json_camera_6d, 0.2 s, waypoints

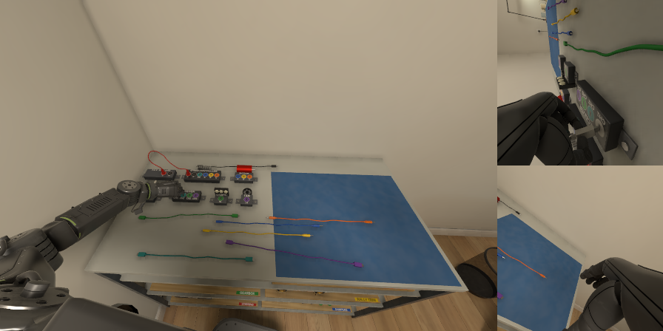R 473 136 303, 0 69 72, 21 -70 68, 81, tips 13 -10 103, 18 89 104, 3 90 105, -11 90 102, -24 88 86. L -302 102 798, 6 -7 100, -100 -8 5, 0, tips 14 -29 90, 16 -46 92, 6 -37 54, -8 -36 48, -18 -35 44. Base. Head 13 46. Camera 683, 0 -70 -72
{"right": {"position": [0.473, 0.136, 0.303], "rotation": [-0.978, -0.151, 0.147, 0.210, -0.704, 0.678], "gripper": 0.081, "thumb": [0.013, -0.010, 0.103], "index": [0.018, 0.089, 0.104], "middle": [0.003, 0.090, 0.105], "ring": [-0.011, 0.090, 0.102], "little": [-0.024, 0.088, 0.086]}, "left": {"position": [-0.302, 0.102, 0.798], "rotation": [-0.073, 0.995, 0.073, -0.996, -0.077, 0.053], "gripper": 0.000, "thumb": [0.014, -0.029, 0.090], "index": [0.016, -0.046, 0.092], "middle": [0.006, -0.037, 0.054], "ring": [-0.008, -0.036, 0.048], "little": [-0.018, -0.035, 0.044]}, "base": [0.000, 0.000, 0.000], "head": [0.220, 0.799]}

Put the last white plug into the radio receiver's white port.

{"right": {"position": [0.473, 0.136, 0.303], "rotation": [-0.978, -0.151, 0.147, 0.211, -0.705, 0.678], "gripper": 0.081, "thumb": [0.013, -0.010, 0.103], "index": [0.018, 0.089, 0.104], "middle": [0.003, 0.090, 0.105], "ring": [-0.011, 0.090, 0.102], "little": [-0.024, 0.088, 0.086]}, "left": {"position": [-0.302, 0.101, 0.799], "rotation": [-0.073, 0.995, 0.074, -0.996, -0.077, 0.054], "gripper": 0.000, "thumb": [0.016, -0.034, 0.088], "index": [0.017, -0.041, 0.090], "middle": [0.006, -0.037, 0.054], "ring": [-0.008, -0.036, 0.048], "little": [-0.018, -0.035, 0.044]}, "base": [0.000, 0.000, 0.000], "head": [0.220, 0.799]}
